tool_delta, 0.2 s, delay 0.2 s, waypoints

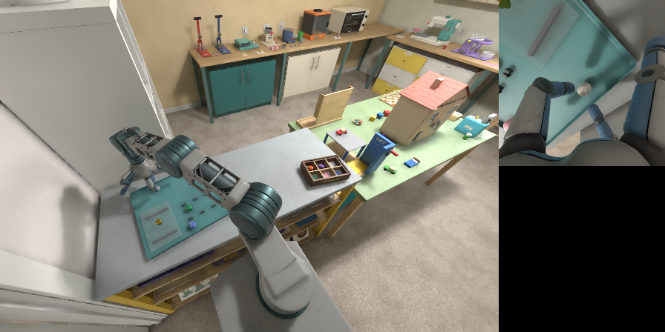R -444 703 512, 1 100 0, -49 1 87, 42, tips 0 -30 158, 124 0 138, 0 30 158, -124 0 138. Base. Head -25 49. Camera 1565, 0 75 66, 100 0 0

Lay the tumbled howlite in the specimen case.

R499499500500500500501i501500499m500500500r500500500 B500500500
